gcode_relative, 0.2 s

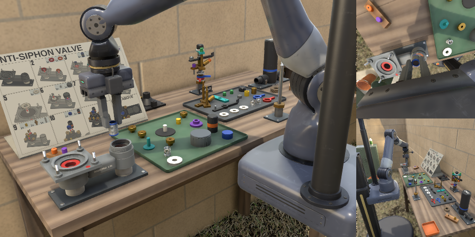R 347 394 142, 1 -1 -100, 0 -100 1, 21. Base. Camera -346 723 443, 74 -56 -37, -62 -79 -4

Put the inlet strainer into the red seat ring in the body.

G91 G1 X-6.5 Y43.9 Z9.7 A0.0 B0.0 C0.0 S13.4
